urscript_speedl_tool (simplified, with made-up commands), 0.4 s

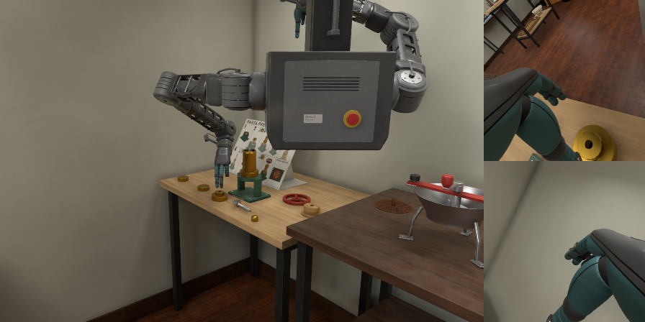R 229 -129 1642, 0 85 52, 20 -51 84, 96, tips 15 -12 123, 21 106 124, 4 106 125, -13 107 122. L -88 477 1522, 0 100 0, 2 0 100, 93, tips 15 7 124, 24 -101 125, 7 -101 125, -10 -40 66. Base. Camera 564, 0 25 97, 100 0 0

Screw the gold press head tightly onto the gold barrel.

right: speedl(in_tool([0.000, 0.000, 0.000, 0.00, 0.00, 0.00]), a=5)
right: rq_move(0)
right: set_thumb([0.000, 0.000, 0.000])
right: set_index([0.000, 0.000, 0.000])
right: set_middle([0.000, 0.000, 0.000])
right: set_ring([0.000, 0.000, 0.000])
left: speedl(in_tool([0.007, 0.031, 0.005, 0.00, 0.00, 0.00]), a=5)
left: rq_move(6)
left: set_thumb([0.000, 0.000, 0.000])
left: set_index([0.000, 0.000, 0.000])
left: set_middle([0.000, 0.000, 0.000])
left: set_ring([0.000, 0.000, 0.000])
set_base([0.000, 0.000, 0.000])
